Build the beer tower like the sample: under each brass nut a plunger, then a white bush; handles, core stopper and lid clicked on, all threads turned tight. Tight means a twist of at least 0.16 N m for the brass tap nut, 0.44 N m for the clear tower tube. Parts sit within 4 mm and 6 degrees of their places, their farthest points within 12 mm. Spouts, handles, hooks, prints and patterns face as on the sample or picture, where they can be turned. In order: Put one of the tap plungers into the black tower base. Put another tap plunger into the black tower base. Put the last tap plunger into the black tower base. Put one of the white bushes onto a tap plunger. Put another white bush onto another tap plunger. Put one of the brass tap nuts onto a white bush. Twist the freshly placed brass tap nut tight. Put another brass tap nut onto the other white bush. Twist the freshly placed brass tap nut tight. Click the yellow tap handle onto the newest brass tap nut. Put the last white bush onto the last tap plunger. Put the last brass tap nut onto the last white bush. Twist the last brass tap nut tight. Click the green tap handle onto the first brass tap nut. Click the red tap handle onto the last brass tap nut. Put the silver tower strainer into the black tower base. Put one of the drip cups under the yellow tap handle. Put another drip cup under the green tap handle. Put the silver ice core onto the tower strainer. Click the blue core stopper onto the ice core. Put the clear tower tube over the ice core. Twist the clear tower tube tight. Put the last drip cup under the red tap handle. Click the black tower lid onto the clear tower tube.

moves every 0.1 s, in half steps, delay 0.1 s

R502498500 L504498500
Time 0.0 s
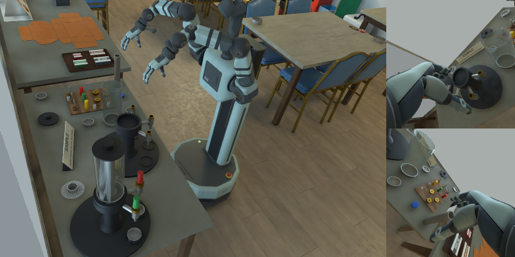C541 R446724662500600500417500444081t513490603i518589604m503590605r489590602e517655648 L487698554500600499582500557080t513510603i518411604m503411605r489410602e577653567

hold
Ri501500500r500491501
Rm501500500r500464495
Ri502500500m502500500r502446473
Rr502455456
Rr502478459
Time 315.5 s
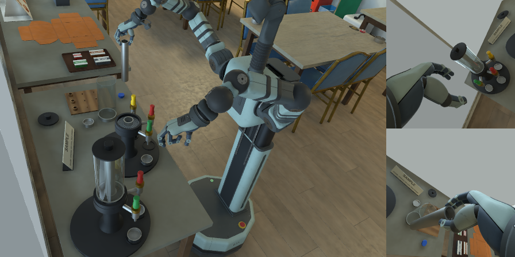C541 R449679583500600500402500482028t512519604i520559605m505561605r492536547e520642627 L514661415500600500599500513055t513495604i520427605m506427606r492466555e601626444

R535464395498486500500
R533470394500486500500
R533478394500484500500
R531484392500484500500
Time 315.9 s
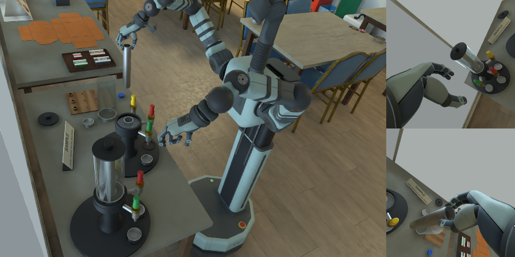C541 R455672561500600500404500472028t512519604i520559605m505561605r492536547e520632616 L514661415500600500599500513055t513495604i520427605m506427606r492466555e601626444

R531494392498484500500
R529506398498484500500
R528522408500482500500
R523536420500484500500
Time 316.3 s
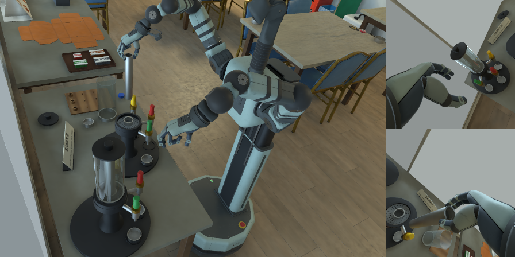C541 R460673539500600500408500461028t512519604i520559605m505561605r492536547e518628604 L514661415500600500599500513055t513495604i520427605m506427606r492466555e601626444

R517546437498486500500
R514546457498490500500
R508542475500494500500e477518486
R505534486500496502500
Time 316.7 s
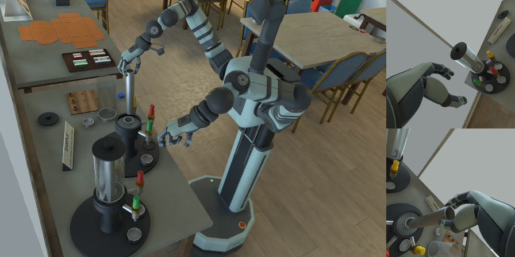C541 R463682527500600500412500452028t512519604i520559605m505561605r492536547e513630599 L514661415500600500599500513055t513495604i520427605m506427606r492466555e601626444

R504524496
R504512500
hold
R502498502
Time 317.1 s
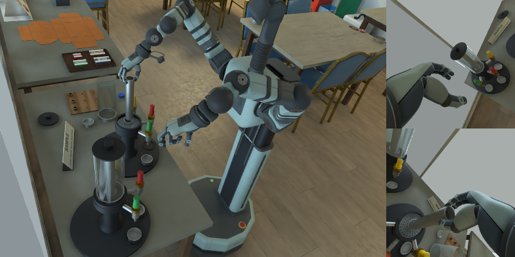C541 R464687525500600500413500451028t512519604i520559605m505561605r492536547e512632599 L514661415500600500599500513055t513495604i520427605m506427606r492466555e601626444

hold
hold
hold
hold
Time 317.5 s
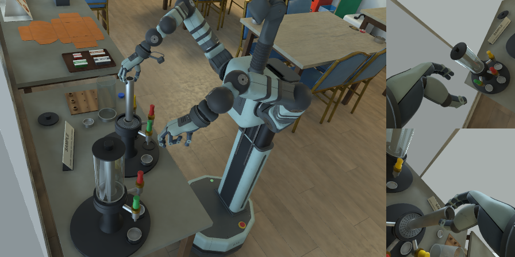C541 R463687525500600500413500451028t512519604i520559605m505561605r492536547e512632599 L514661415500600500599500513055t513495604i520427605m506427606r492466555e601626444

R504498504
hold
R504496504i498493498m501490496r500501499
hold
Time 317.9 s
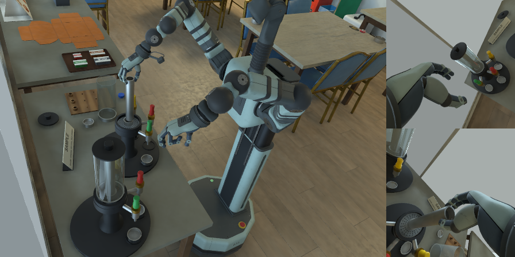C541 R464688526500600500413500451028t512519604i520559605m505561605r492536547e512632599 L514661415500600500599500513055t513495604i520427605m506427606r492466555e601626444

hold
hold
Rt501516496i499494499m499492497
hold
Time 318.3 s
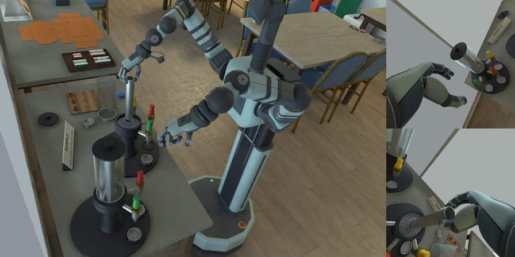C541 R464687526500600500413500451028t512519604i519559605m506561605r492537546e512632599 L514661415500600500599500513055t513495604i520427605m506427606r492466555e601626444

hold
R502498500
R500500500
R500502500
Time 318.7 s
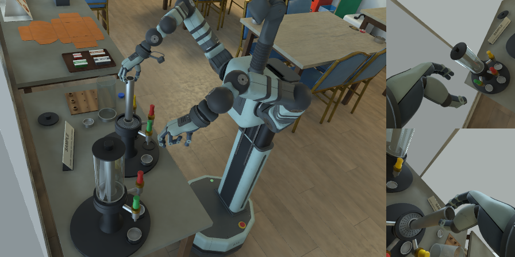C541 R463687526500600500413500451028t512519604i519559605m505561605r492537546e512632599 L514661415500600500599500513055t513495604i520427605m506427606r492466555e601626444

R500502500
R500502500
R500502500
R502502502
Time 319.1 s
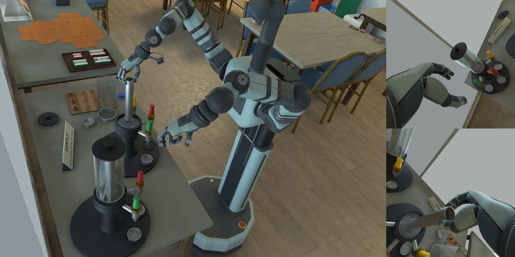C541 R463689525500600500413500451028t512519604i519559605m505561605r492537546e511633599 L514661415500600500599500513055t513495604i520427605m506427606r492466555e601626444

R502504502
R502506502
R504506502
R504506502
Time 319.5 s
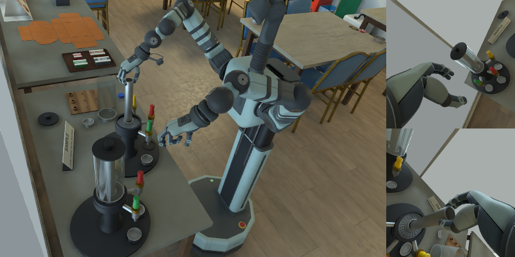C541 R463689525499600500413499451028t512519604i519559605m505561605r492537546e511633599 L514661415500600500599500513055t513495604i520427605m506427606r492466555e601626444

hold
hold
hold
R502496504
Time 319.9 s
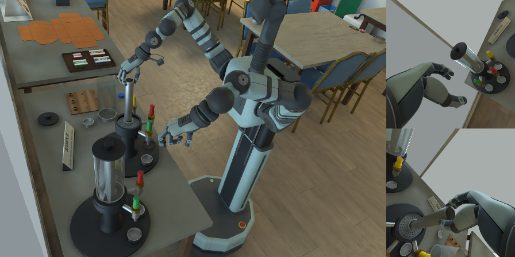C541 R463690525499600500413499451028t512519604i519559605m505561605r492537546e511633599 L514661415500600500599500513055t513495604i520427605m506427606r492466555e601626444

R502490504
R500490502
hold
hold
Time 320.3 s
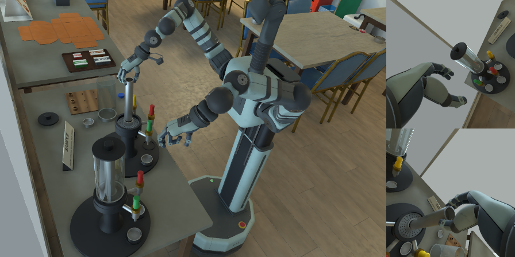C541 R462689525500600500413500451028t512519604i519559605m505561605r492537546e511633599 L514661415500600500599500513055t513495604i520427605m506427606r492466555e601626444

R506494502
hold
hold
hold
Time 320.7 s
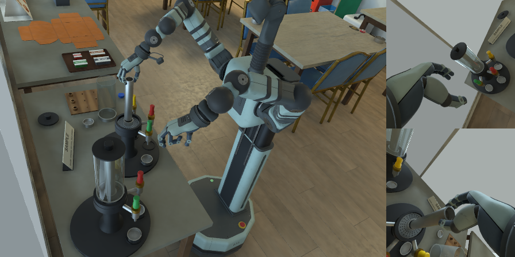C541 R463688526500600500413500451028t512519604i519559605m505561605r492537546e511632599 L514661415500600500599500513055t513495604i520427605m506427606r492466555e601626444

hold
hold
R504498500
R504498498
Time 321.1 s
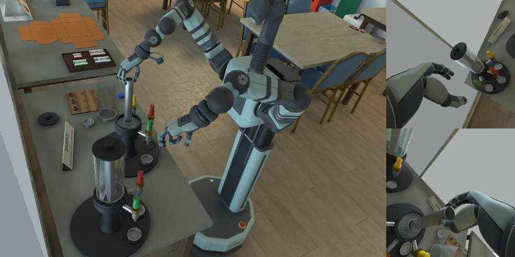C541 R463688526500600500413500451028t512519604i519559605m505561605r492537546e511632599 L514661415500600500599500513055t513495604i520427605m506427606r492466555e601626444

R504498498
R504498498
R504498498
R504500498
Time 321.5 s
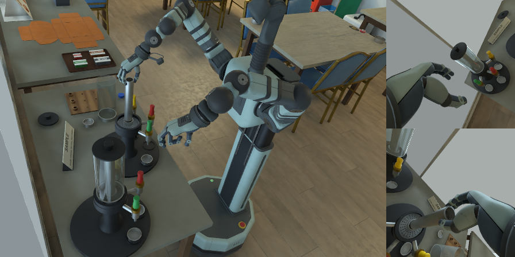C541 R463689525500600500413500451028t512519604i519559605m505561605r492537546e511632598 L514661415500600500599500513055t513495604i520427605m506427606r492466555e601626444

R504502500
R504504502
R502504502
R502506502
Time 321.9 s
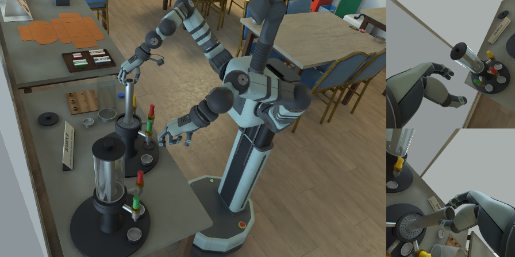C541 R463690525500600500413500451028t512519604i519559605m505561605r492537546e511633598 L514661415500600500599500513055t513495604i520427605m506427606r492466555e601626444

hold
hold
hold
R504506500
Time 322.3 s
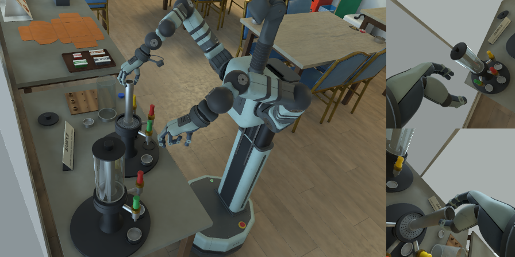C541 R463691525500600500413500451028t512519604i519559605m505561605r492537546e511633598 L514661415500600500599500513055t513495604i520427605m506427606r492466555e601626444

R504514500
R502516502
R502514502t500512498i500495499m500494499
R502508502t500504500i500498500m500498500
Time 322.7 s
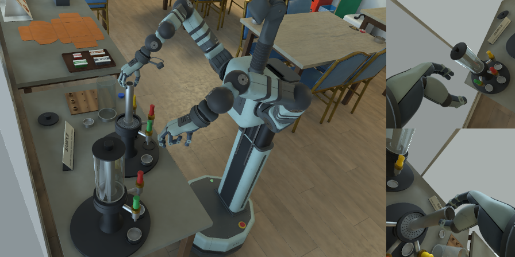C541 R463694525500600500413500451028t512519604i519559605m505561605r492537546e510634599 L514661415500600500599500513055t513495604i520427605m506427606r492466555e601626444

Rt500499500i500501500m500500499
R502500502m500500499
Rt500499500i500501500m500501500
Ri500501500m500501500
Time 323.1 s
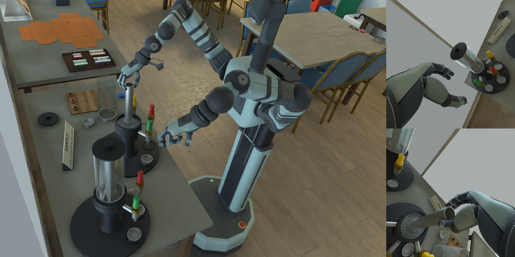C541 R463695525499600500413500451032t512517604i520560605m505562605r492537546e509634599 L514661415500600500599500513055t513495604i520427605m506427606r492466555e601626444

Rt500498500i500503500m500503500
Rt501494500i500507500m500507500r500499503
Ri500507500m500506500r500499504
Rm500503500r500499504
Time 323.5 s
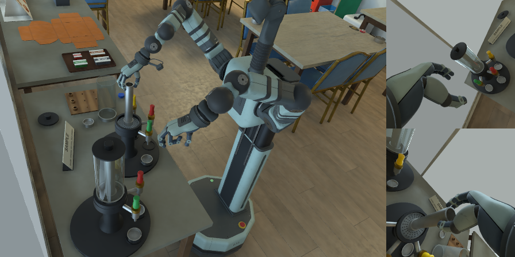C541 R463695525500600500413500451042t512513604i520566605m505568605r492536549e509634599 L514661415500600500599500513055t513495604i520427605m506427606r492466555e601626444

Rr500499505
Rt500499500r500499504
Rt500499500r500499504
hold
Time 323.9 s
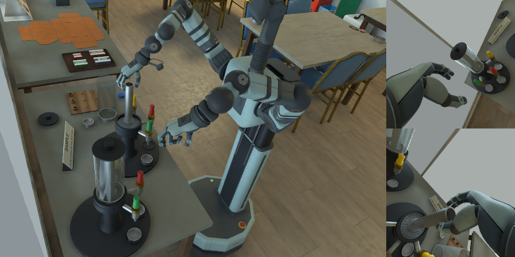C541 R463695525500600500413500451045t513510604i520568605m505568605r492534554e509634599 L514661415500600500599500513055t513495604i520427605m506427606r492466555e601626444

Rr500499502
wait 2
R504478502
R502460504t500498500i500502500m500502500
R497460512
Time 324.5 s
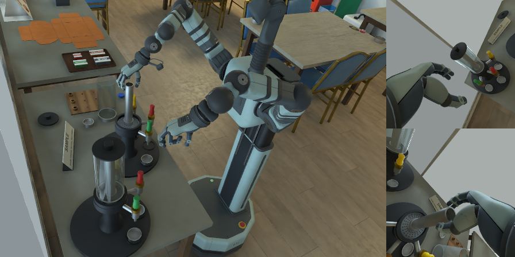C541 R463692525500600500413500451045t513510604i520568605m505568605r492533556e511633599 L514661415500600500599500513055t513495604i520427605m506427606r492466555e601626444

R488476527500502500500
R469492558500506500500
R455506585500508500500i500501500
R447516600500510500500e493538562
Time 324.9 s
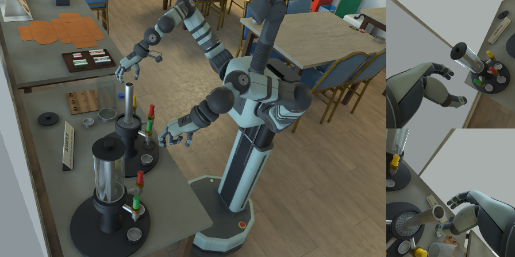C541 R459688533500600500411500454049t513509604i520570605m505570605r492533556e512635606 L514661414500600500599500513055t513495604i520427605m506427606r492466555e601626444

R449522604500510500500
R453530604500508500500
R459534603500508500500
R463540601500508502500
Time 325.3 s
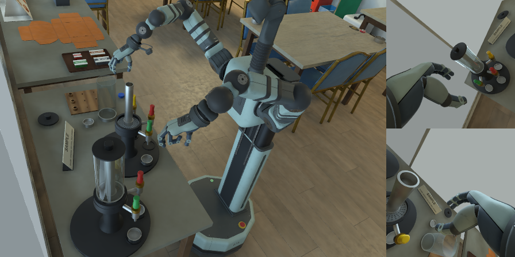C541 R448694554500600500409500459049t513508604i520571605m505570605r492533556e512644619 L514661415500600500599500513055t513495604i520427605m506427606r492466555e601626444

R466542597500508502500
R468548600500508500500
R470550598500508500500
R474554596500508500500
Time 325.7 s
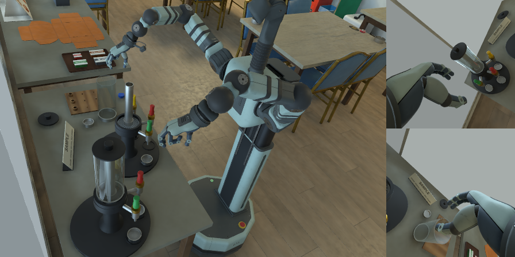C541 R441704575500600499407500464049t513508604i520571605m505570605r492533556e514654630 L514661415500600500599500513055t513495604i520427605m506427606r492466555e601626444

R478560594502508500500
R480562593502508502500
R484566591500508502500
R489572587500506500500e514570529
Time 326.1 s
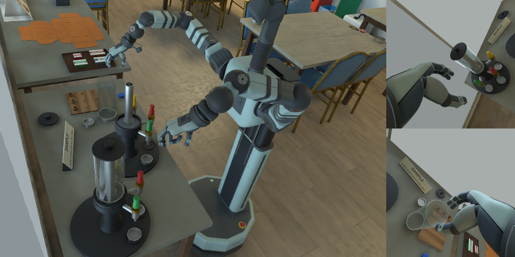C541 R436717595500600500405500470049t513508604i520571605m505570605r492533556e517667639 L514661415500600500599500513055t513495604i520427605m506427606r492466555e601626444

R491574586500506500500e512568523
R493578584502508500500
R495580580502508502500
R500584574500508502500
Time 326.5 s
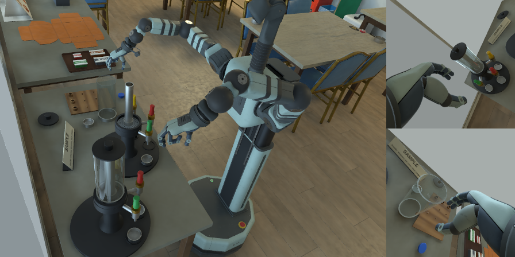C541 R434734613500600500403500474049t513508604i520571605m505570605r492533556e521680643 L514661415500600500599500513055t513495604i520427605m506427606r492466555e601626444

R502588572500506500500
R505590565500506500500
R505596561500506500500
R506598553500506502500
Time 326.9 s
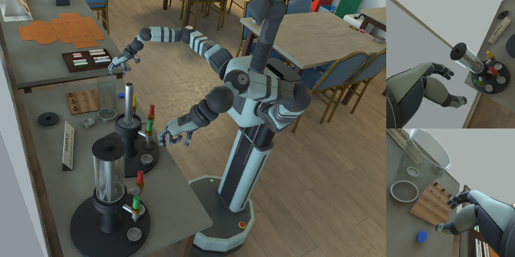C541 R434753627500600499402500479049t513508604i520571605m505570605r492533556e523686645 L514661415500600500599500513055t513495604i520427605m506427606r492466555e601626444

R508596547502506502500
R509590535500506502500
R508582521500504500500
R507576511e442514445
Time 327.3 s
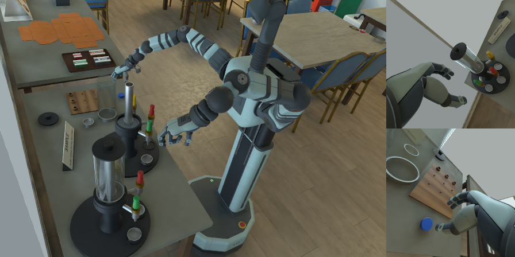C541 R435773637500600500401500483049t513508604i520571605m505570605r492533556e515682638 L514661415500600500599500513055t513495604i520427605m506427606r492466555e601626444

R506568504
R506552501498500502500
R506528501
hold
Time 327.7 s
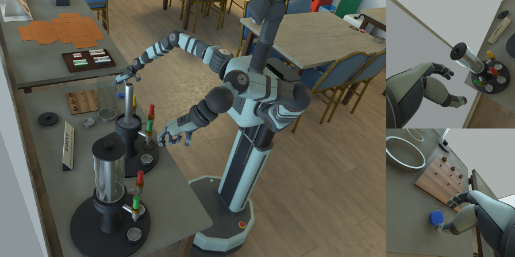C541 R436786639500600500401500484049t513508604i520571605m505570605r492533556e508688632 L514661415500600500599500513055t513495604i520427605m506427606r492466555e601626444

hold
hold
hold
hold
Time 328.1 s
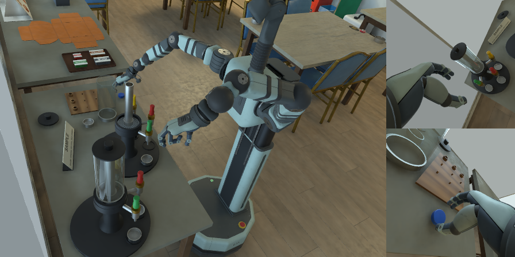C541 R436786639500600500401500484049t513508604i520571605m505570605r492533556e508688632 L514661415500600500599500513055t513495604i520427605m506427606r492466555e601626444

R502498498
hold
hold
R504510498
R506524501
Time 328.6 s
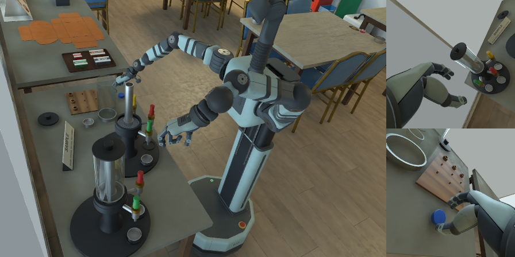C541 R436786638500600500401500484049t513508604i520571605m505570605r492533556e508689631 L514661415500600500599500513055t513495604i520427605m506427606r492466555e601626444

R504532500
R504528500
R504516498
R504504500
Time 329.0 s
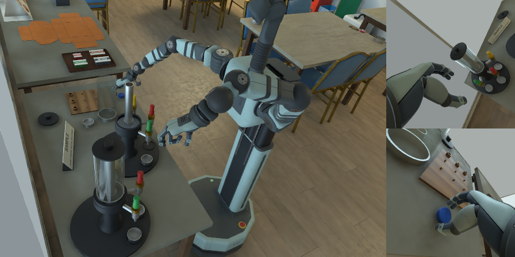C541 R436793639500600500401500484049t513508604i520571605m505570605r492533556e506694628 L514661415500600500599500513055t513495604i520427605m506427606r492466555e601626444

hold
Rt500502500i500498500m500499500
R502498498t500506500i500494500m500495500
Rt500509500i500491500m500492500
